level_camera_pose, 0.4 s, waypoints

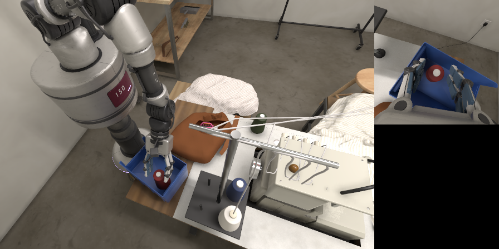R -164 680 249, -17 84 -51, -95 0 30, 65. Camera 810, -7 83 56, 100 8 0
R459670312483584449405500530065

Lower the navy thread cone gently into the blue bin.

R489644310510585448401503485065
